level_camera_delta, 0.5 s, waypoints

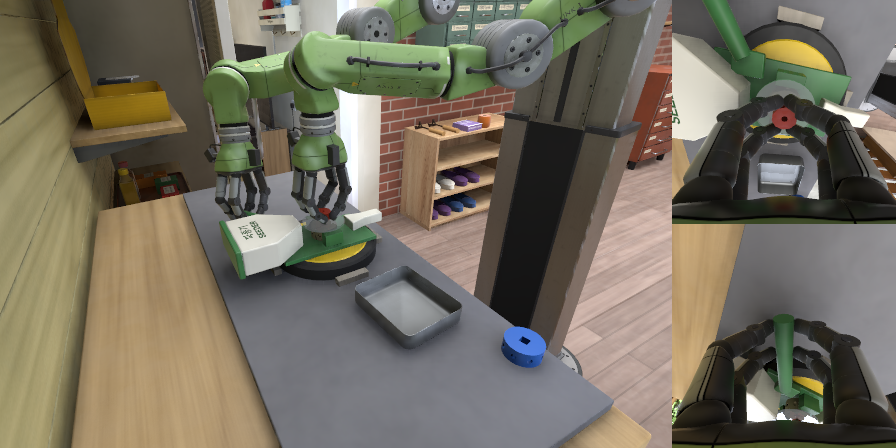R -199 344 688, 3 98 -19, 50 15 85, 16, tips 18 -16 146, 18 16 146, -18 17 146, -18 -16 146. L -36 308 619, 0 100 0, 80 0 61, 0, tips 19 6 146, 18 -8 146, -18 -10 147, -18 10 146. Base. Camera 411, -2 48 88, 100 3 0

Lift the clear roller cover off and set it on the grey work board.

R500499500500500500485t500509497i500487495m500488496r500513495 L501498500499575500521t499512501i500490500m500492500r500508500 B500500500
